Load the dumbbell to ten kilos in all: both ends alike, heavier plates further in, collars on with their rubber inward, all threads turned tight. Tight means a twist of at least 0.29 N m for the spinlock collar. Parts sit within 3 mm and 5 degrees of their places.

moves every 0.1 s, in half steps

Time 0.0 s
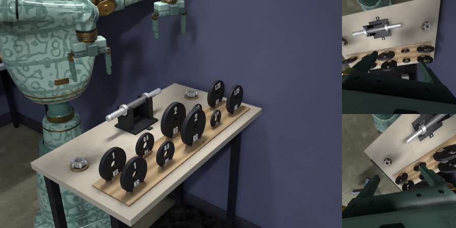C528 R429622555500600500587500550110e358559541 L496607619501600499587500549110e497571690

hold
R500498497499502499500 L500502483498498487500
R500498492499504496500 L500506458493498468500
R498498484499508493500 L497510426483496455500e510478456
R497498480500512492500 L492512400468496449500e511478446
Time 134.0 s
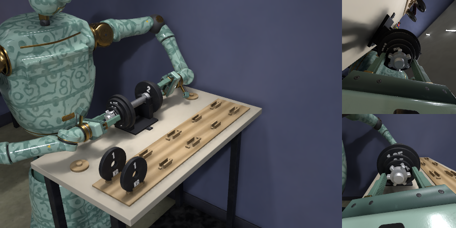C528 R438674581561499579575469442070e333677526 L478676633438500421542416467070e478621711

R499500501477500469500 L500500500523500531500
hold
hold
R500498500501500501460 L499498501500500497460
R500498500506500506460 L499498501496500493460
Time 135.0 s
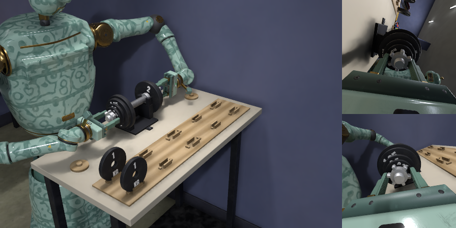C528 R438674581561499579577524441060e333676524 L478676633438500421501400499054e478621711

R500500500562502580500 L499498499438502420460
R500500500562500580500 L499496499438502420460
R500500500563500581500 L499496499440502419500
R500498500562500580500 L497496500438502420500
R500498500559500577500 L497496500441502423500
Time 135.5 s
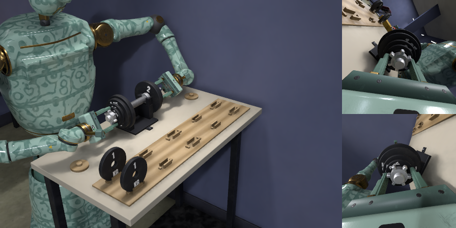C528 R438674582561499579531592477060e334671520 L478676633439500421437439548054e478621711

R500498500550500563500e508478480 L497496500451502435500
R499498499536500546500 L499496501464502454500
R499498499523500528500 L499496501479502470500
R499498499514500517500 L499496501487502482500
R499498499509500511500 L497496503490502487500
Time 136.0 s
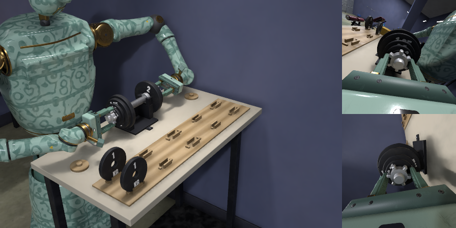C528 R438674582562499579499600502060e336667516 L477676633439500421423476560052e478621711

R499498499507500510500 L499498501491500489460
R499498499509500511500 L499498501491500489460
R499498499509500511500 L499498501491500489460
R499498499507500510500 L499498501491500489500
R499498499507500510500 L499498501491502489500
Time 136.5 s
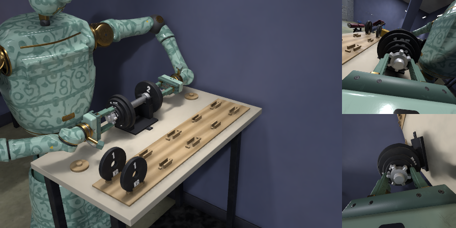C528 R438675582562499579489599509060e336666516 L477676633439500421422489561052e478621711

R499498499509500511500 L499498501491502489500
R499498499509500511500 L499498501491502489500
R499498499509500511500 L499498501493502487500
R499498499509500508500 L499498501493502487500
R499498499504500504500
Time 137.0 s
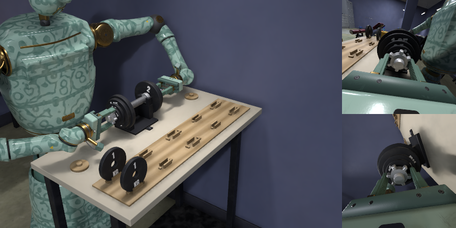C528 R438675582561499579479596517060e336666515 L477676633439500421421500561052e478621711

R499498499501500501500
L499498501500500500500
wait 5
R499498499501500501500
R499498499506500506500
R497498497507500507500
R497498497506500508500
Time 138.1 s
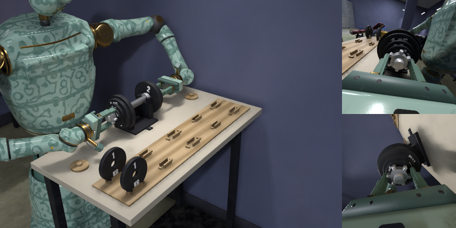C528 R438675582561499579476595520060e337665515 L477676633439500421421501561052e478621711

R497498497506500508500
R497498497506500508500
R497498497507500507500
R497498497507500507500
R497498497506500508500
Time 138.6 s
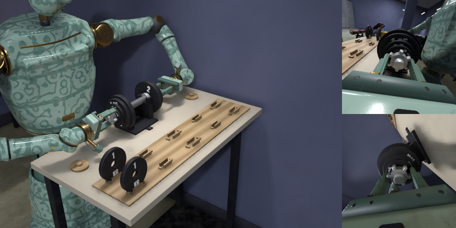C528 R438675582561499579469592525060e337665514 L477676633439500421421501561052e478621711

R497498497506500508500
R497498497506500508500
R497498497506500508500
R497498497507500510500
R497498497507500510500
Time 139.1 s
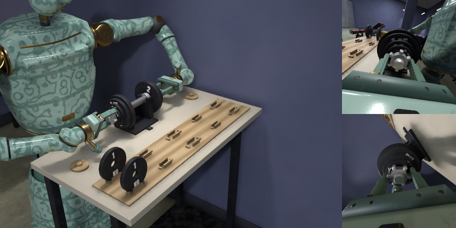C528 R439675582561500579463588529060e337664514 L477676633439500421421500561052e478621711

R499498501497500497500
hold
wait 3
R499498501501500501500 L499498499499500499500
R499498501503500503500 L499498499497500497500
R499498501504500504500 L499498501497500494500
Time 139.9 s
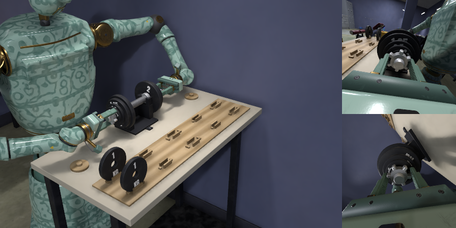C528 R438675582561500579463588529060e337664514 L477676633439500421421501561052e478621711

R499498501506500506500
R500498500506500506500 L499498501497500494500
hold
hold
hold
L499498501500500500500
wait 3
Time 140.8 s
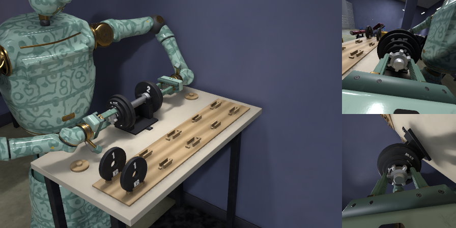C528 R438675582561499579462587530060e337664514 L477676633439500421421502561051e478621711

R499498501501500501520 L499498501499500499528
L499498501497500497500
L499500501499500496500
R499500499
hold
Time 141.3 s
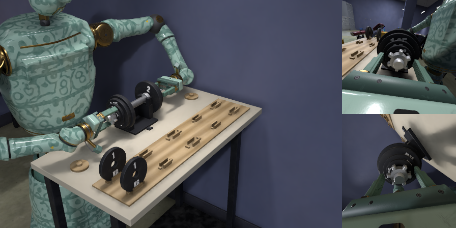C528 R438674582561499579461587531080e337664514 L477676633439500421421504561079e478621711

R497500497 L501498501
R494500494 L504498507
R486500483496500496500 L513498518503500506500
R476500471491500489500 L521500530509500511500
R470498462487500482500 L529498539513500518500
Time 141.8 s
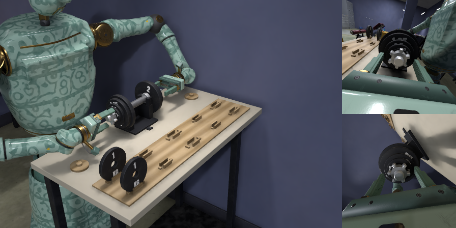C528 R436675579561500579463588529080e333663513 L479676636439500421421501561079e478620711

R469498461483500478500 L529498542517500522500
R474498466483500478500 L523500534516500521500
R481500476489500483500 L517500522511500517500
R491500489494500492500 L509498511506500508500
hold
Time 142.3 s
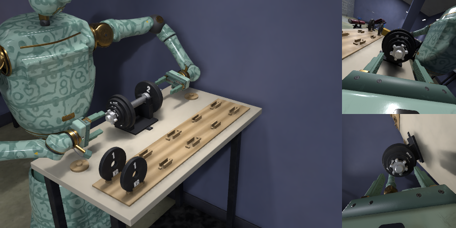C528 R430675570562499579479596517080e326662513 L486676644439500421423479560079e478621711

L499500499500500500500
L499500499
hold
hold
hold
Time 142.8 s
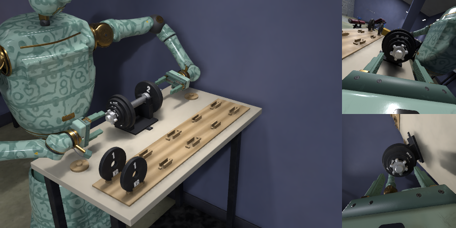C528 R430675571562499579479596517080e326662513 L486676644439500421423479560079e478621711

hold
hold
hold
hold
hold
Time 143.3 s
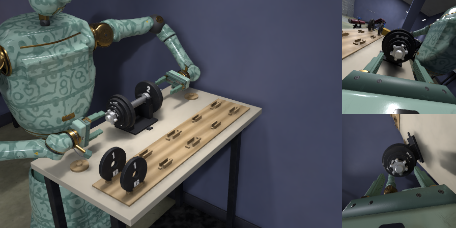C528 R430675571562499579479596517080e326662513 L486676644439500421423479560079e478621711

done
